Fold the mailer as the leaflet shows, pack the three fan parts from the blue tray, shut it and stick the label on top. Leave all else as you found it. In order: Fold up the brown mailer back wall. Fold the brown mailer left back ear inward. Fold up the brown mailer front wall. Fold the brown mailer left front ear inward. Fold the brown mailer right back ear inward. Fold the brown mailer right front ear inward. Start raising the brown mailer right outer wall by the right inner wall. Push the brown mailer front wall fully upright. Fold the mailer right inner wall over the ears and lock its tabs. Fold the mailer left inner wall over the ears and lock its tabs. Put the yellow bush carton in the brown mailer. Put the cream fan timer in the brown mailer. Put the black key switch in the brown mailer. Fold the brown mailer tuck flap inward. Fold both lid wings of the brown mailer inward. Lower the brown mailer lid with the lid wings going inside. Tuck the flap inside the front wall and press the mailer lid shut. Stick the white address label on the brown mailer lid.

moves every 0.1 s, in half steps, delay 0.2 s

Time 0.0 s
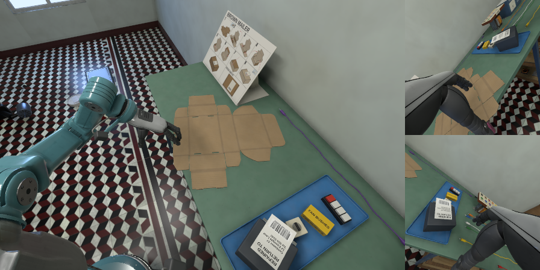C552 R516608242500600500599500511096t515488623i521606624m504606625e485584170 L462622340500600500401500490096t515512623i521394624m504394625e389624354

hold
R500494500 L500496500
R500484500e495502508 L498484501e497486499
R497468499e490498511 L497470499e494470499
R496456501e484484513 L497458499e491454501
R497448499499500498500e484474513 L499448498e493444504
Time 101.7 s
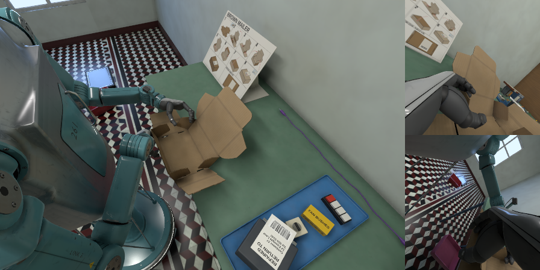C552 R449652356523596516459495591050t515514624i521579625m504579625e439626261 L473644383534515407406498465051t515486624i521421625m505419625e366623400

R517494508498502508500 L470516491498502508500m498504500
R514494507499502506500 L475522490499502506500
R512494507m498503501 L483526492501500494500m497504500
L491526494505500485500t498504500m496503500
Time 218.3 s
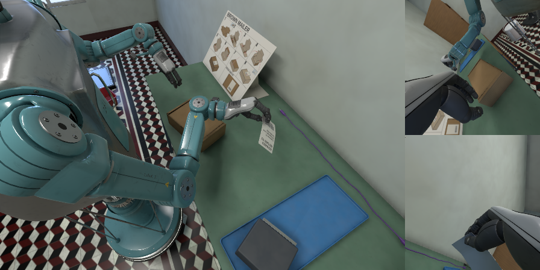C552 R546619372582556490555417493000t515541624i521552626m504552625e479616306 L458629430524597504432514572020t515471624i521436626m504436625e365605443

B499500527
B499500514
hold
hold
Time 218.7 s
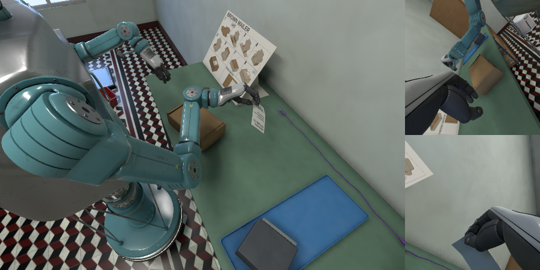C552 R542619385583556497556417498000t515541624i521552626m504552625e481616313 L450629434524597506426514566020t515471624i521436626m504436625e355605439

hold
hold
hold
R494494499500496507500t500509497m501498499 L523500485499502506500
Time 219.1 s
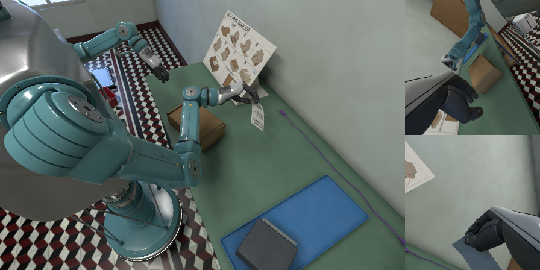C552 R542619384583556497556417498000t515541624i521552626m504552625e481616313 L450629434524597506426514566020t515471624i521436626m504436625e355605439

R487488499499490517500 L550500467498506511500
R482482498499484527500 L575498451496508519500
R478480495497482533500 L588498441495510522500
R472478497499482534500 L596498435496510524500
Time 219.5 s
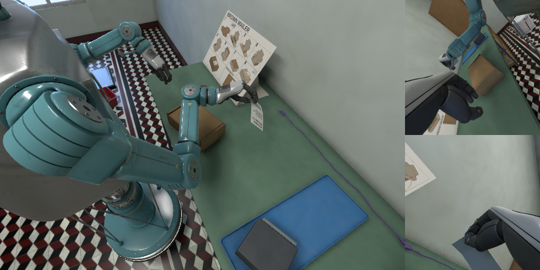C552 R540617384578562501562422501000t515541624i521552626m504553625e481617310 L456630430519598504427511568020t515471624i521436626m504436625e369607440

R470480498496482534500 L591500438495510522500
R468482499494480535500 L564498456496508517500
R467482497494480535500 L534498475498504508500
R466482499495480532500e510494505 L512500490
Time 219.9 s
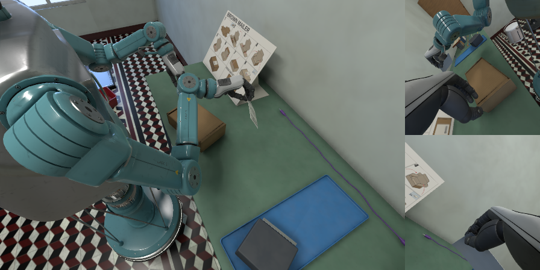C552 R534614384560580508579439513000t515541624i521552626m504553625e481617308 L474630417502600500431501573020t515471624i521436626m504436625e394606438

R464486500492478529500
R468490502494474523500
R472492504495472518500
R476496506497468509500
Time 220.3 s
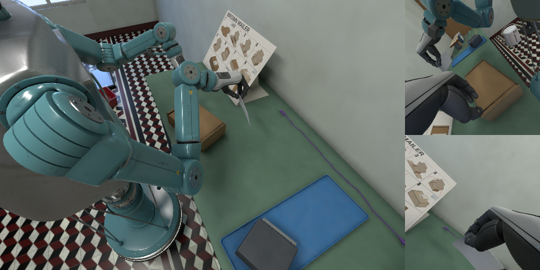C552 R525611384537592513587461531000t515541624i521552626m504553625e483617309 L477629415500600500432500573020t515471624i521436626m504436625e397605437

R479498509499464506500
R482500509499462503500
R482500509499460503500
R482502509500460500500
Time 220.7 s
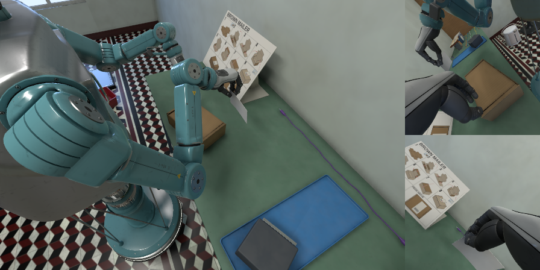C552 R520610386529594519578466552000t515541624i521552626m504553625e485616304 L477629415500600500432500573020t515471624i521436626m504436625e397605437

R482502509500460500500
R482500509500460500500
R483500511501460502500
R482500509503460501500e525482465
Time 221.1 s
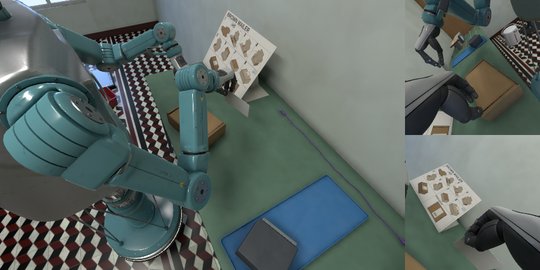C552 R516611388522594526560466573000t515541624i521552626m504553625e488615298 L477629415500600500432500573020t515471624i521436626m504436625e397605437

R481502508503462501500
R479504504506462501500
R479504504507462503500
R477506501508462502500
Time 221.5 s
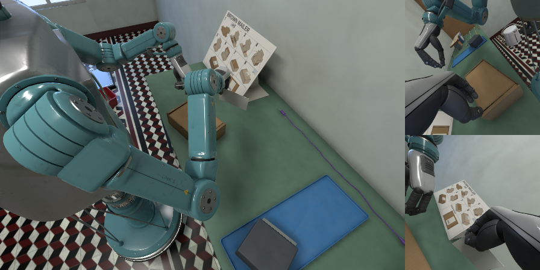C552 R512611390515594532540465584000t515541624i521552626m504553625e493611291 L477629415500600500432500573020t515471624i521436626m504436625e396605437

R476506499511464502500
R473508496514464503500
R474508493514464503500
R473510491517464504500
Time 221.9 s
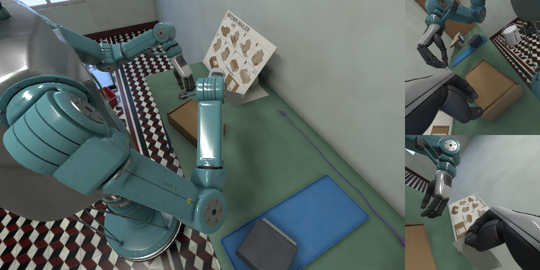C552 R507612390504591541517459590000t515541624i521552626m504553625e495608283 L477629415500600500432500573020t515471624i521436626m504436625e396605437

R470510491518466505500
R468512487519466507500
R469512485520466506500
R469512485523468506500
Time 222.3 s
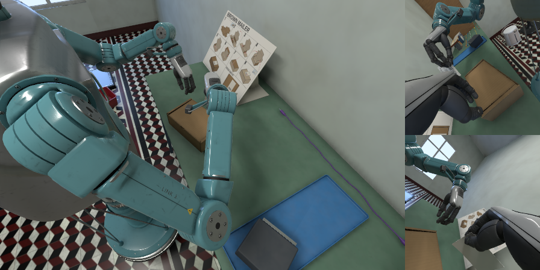C552 R500614389490586550496449586000t515541624i521552626m504553625e497605275 L477629415500600500432500573020t515471624i521436626m504436625e396605437

R467512486523468506500
R468512487523468506500
R468512487523466506500
R467512486523466506500
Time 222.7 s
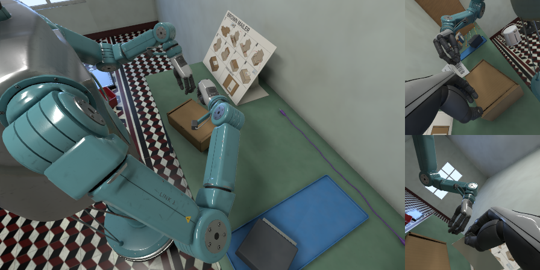C552 R493616386474576559480436574000t515541624i521552626m504553625e494607273 L477629415500600500432500573020t515471624i521436626m504436625e396605437

R467512486523466506500
R468516487520468506500 L502500499
R472518490519472504500 L503502498
R477522491515478505500 L513510491
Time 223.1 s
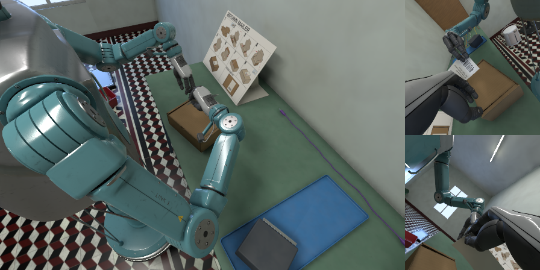C552 R486618383456565563468424556000t515541624i521552626m504553625e488613278 L477629415500600500432500573020t515471624i521436626m504436625e397605437

R483526492512482504500 L521516481
R491534497 L530522473
R494538499503494501500 L532524472
R499540498 L525520479
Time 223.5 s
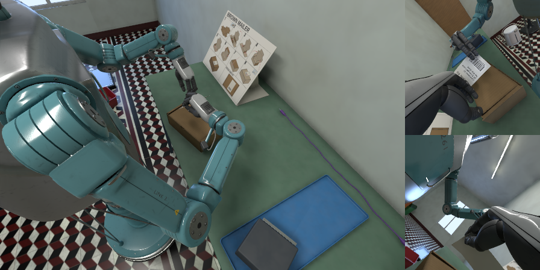C552 R481623381445556562463417542000t515541624i521552626m504553625e485615282 L480632412500600500432500573020t515471624i521436626m504436625e400606435

R502540496 L514512489
R506538491
R510536486 L502500499
R512532485
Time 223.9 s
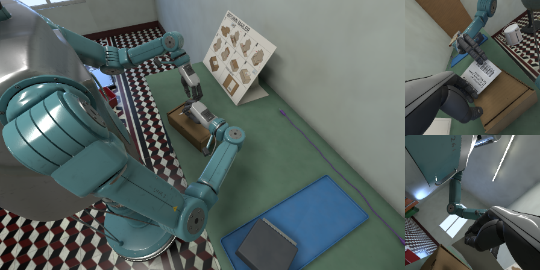C552 R481631381444556561462417541000t515541624i521552626m504553625e484617284 L485635408500600500432500573020t515471624i521436626m504436625e403606432

R510532486
R510530489
R506526491
R504516495
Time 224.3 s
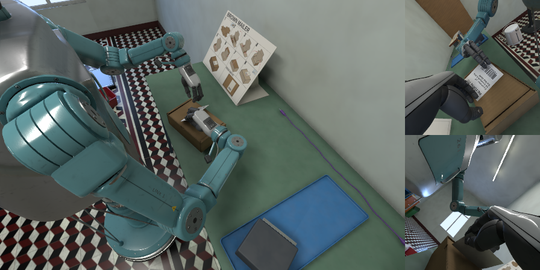C552 R483638378444556561462417541000t515541624i521552626m504553625e483617285 L485635408500600500432500573020t515471624i521436626m504436625e403606432

hold
hold
hold
hold
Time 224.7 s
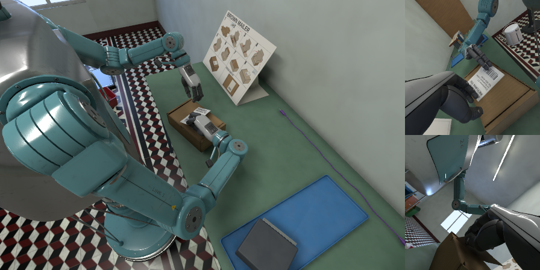C552 R484641377444556561462417541000t515541624i521552626m504553625e483617285 L485635408500600500432500573020t515471624i521436626m504436625e403606432

Rt501506498i499495498m500499500 L512506485
Rt500502499i500498499 L526512466
Rt500499500i500501500m500501500 L536516453
Rt500499500i500502500 L538518449
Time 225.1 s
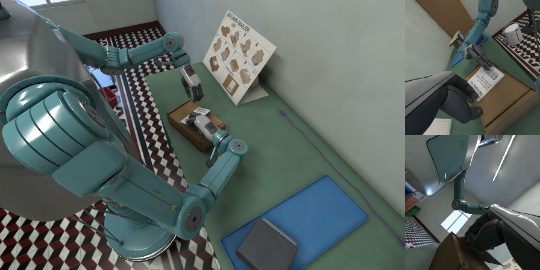C552 R484641377444556561462417541000t515541624i521552626m504553626e483617285 L486636407500600500432500573020t515471624i521436626m504436625e405607431

Rt500498500i500502500m500502500 L534520454
Rt500497500i500503500m500503500 L528522463
Rt500493500i500507500m500506500 L516524477
Rt500490500i500508500m500507500 L506524491
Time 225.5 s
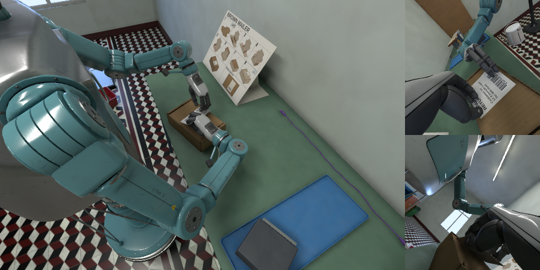C552 R484641377444556561462417541001t515539624i521555626m504555626e483617285 L494641396500600500432500573020t515471624i521436626m504436625e411607424

Rt500490500 L500520500
Rt500492500 L498514501
L499514503i500499500
L498512501m500498501
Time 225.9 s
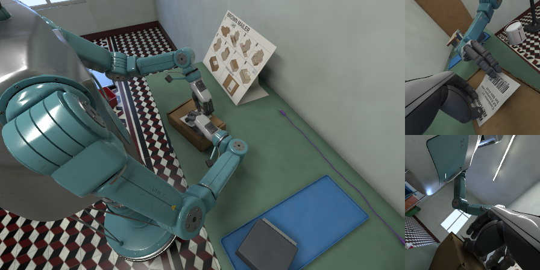C552 R483641377444556561462417541017t515530624i521562625m504562626e483617285 L495643395501600500432501573019t515471624i521437625m504437625e412607423

Rt500498501 L496502501t500500501
Rt500499501 L492494498
Rt500501501 L482496488i500499500
L477504479
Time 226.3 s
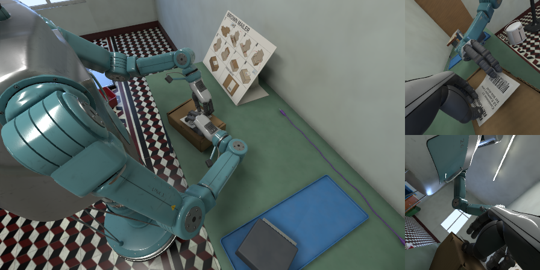C552 R484641377444556561462417541021t515526624i521562626m504562626e483617285 L495643395500600500432500573020t515471625i521436625m504435626e411608423

R499500496t501502500 L482512483
R499500491t500502500 L493514493m500501500
R498498482t500503500 L497514499
R498498475t501503500
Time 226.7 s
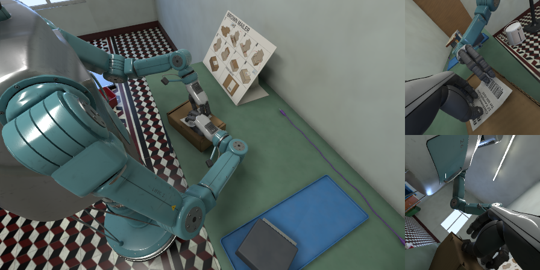C552 R484641376444556561462417541020t515527625i521562626m504562626e483617284 L492643392501600500432501573021t515471625i521435625m504436625e409609423

R498498471t504503500 Lt500500499
R498498471t504503500 Li500500501m500499500
R501498466t506503499
R512494464t501502500 Lt498501500
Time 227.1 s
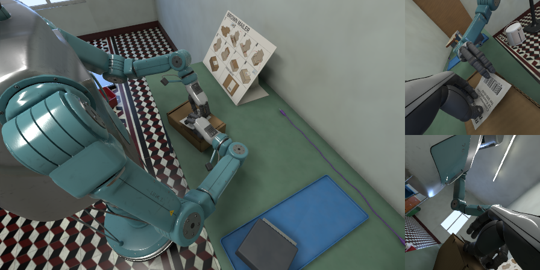C552 R483640372444556561462417541018t513529625i521562626m504562626e482617280 L492643391501600499432501573019t517469624i521435625m504437625e409610423

R517490463t499501500 L498510504m499498500
R521480463t499500500e511484466 L494504502t499500501e497506495
R526466464 L487498494
R530454466 L477494484i500501499
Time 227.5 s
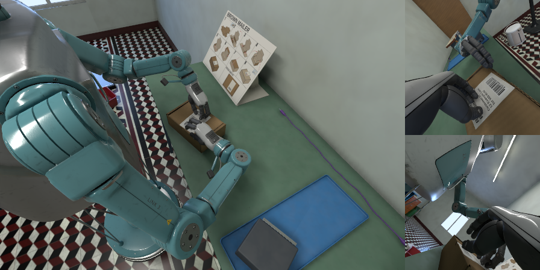C552 R485639364444556561462417541016t515532625i521562626m504562626e482615273 L492643391501600499432501573020t515471624i521436626m504436625e408610422

R530450469 L476498478m501501500
R527454473 L476508478
R524464478 L484514487
R516474485 L495512496
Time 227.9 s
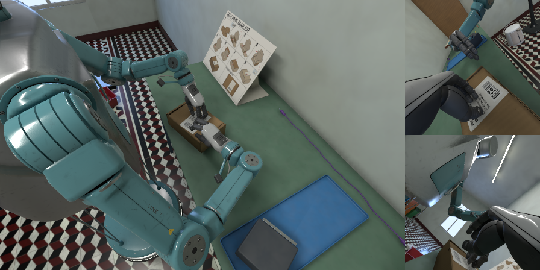C552 R491629357444556561462417542016t515531625i521562626m504562626e486610268 L487643388500600500432500573020t515471625i521436625m504435625e405612421

R509486492 Lt502500500
R503494498 L497510499
L496502498t503500500
L491492494
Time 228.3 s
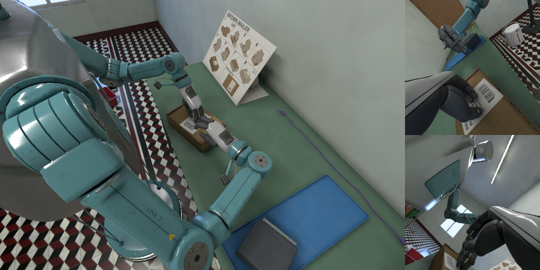C552 R494625354444556561462417541016t515531625i521562626m504562626e487609266 L486644387500600500432500573020t513470624i521436625m504436625e405613421

L479492483t503501500
L471498474t501500500e481508503
L479510478t499500500e484502508
L492516491e492496513
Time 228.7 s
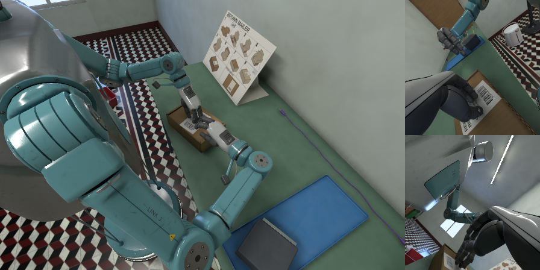C552 R494625354444556561462417541016t515531625i521562626m504562626e487609266 L483643384500600500432500573020t516471624i521436625m504436625e402614421

L500512500
hold
L500498500
L498484504
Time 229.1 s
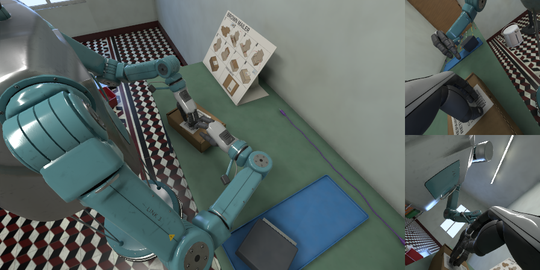C552 R494625354444556561462417541016t515531625i521562626m504562626e487609266 L481644382500600500432500573020t516471624i521436625m504436625e401613423

L493466514
L483452533
L467452560
L455456582
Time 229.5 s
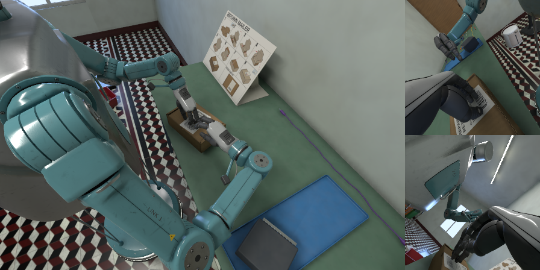C552 R494625354444556561462417541016t515531625i521562626m504562626e487609266 L479638385500600500432500573020t515471624i521436625m504436625e401612426

L447460591
L447462591
L455468577
L467474560
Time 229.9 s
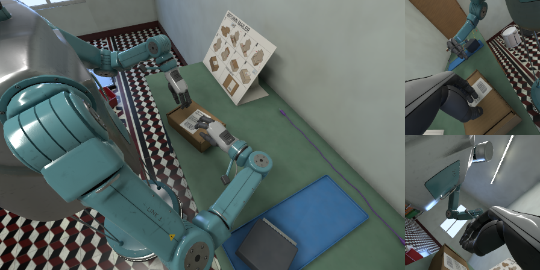C552 R494625354444556561462417541016t515531625i521562626m504562626e487609266 L469629403500600500432500573020t515471624i521436625m504436625e391607437

L481486534
hold
hold
hold
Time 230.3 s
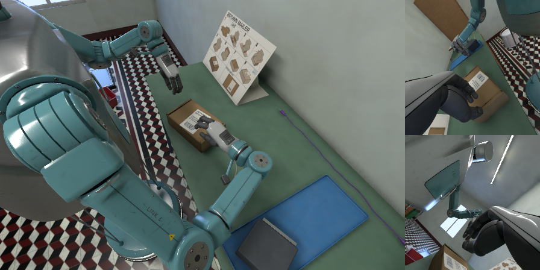C552 R494625354444556561462417541016t515531625i521562626m504562626e487609266 L465626411500600500432500573020t515471624i521436625m504436625e386605442

hold
hold
hold
hold
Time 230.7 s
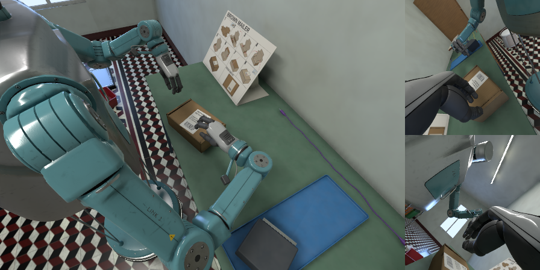C552 R494625354444556561462417541016t515531625i521562626m504562626e487609266 L465626411500600500432500573020t515471624i521436625m504436625e386605442

hold
hold
hold
hold
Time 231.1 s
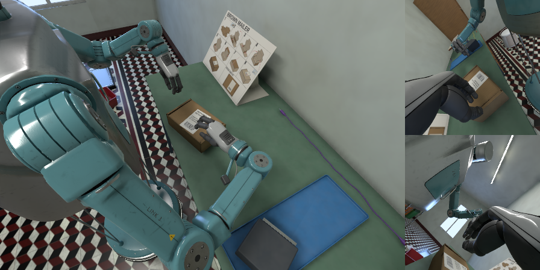C552 R494625354444556561462417541016t515531625i521562626m504562626e487609266 L465626411500600500432500573020t515471624i521436625m504436625e386605442

done
